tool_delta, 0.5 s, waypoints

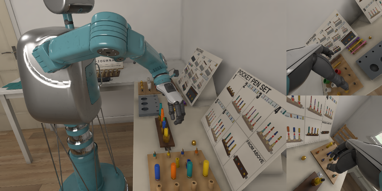R 96 363 598, 3 100 -7, 34 -7 -94, 21, tips 15 29 124, 24 65 125, 7 65 125. L -14 267 1147, 0 100 0, -100 0 -3, 96, tips 15 12 123, 21 -106 124, 4 -106 125. Base. Camera 492, -3 40 92, 100 7 0

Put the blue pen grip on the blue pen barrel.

R493553513500505434499t500500500i500501500m500500500 L500500500 B500500500
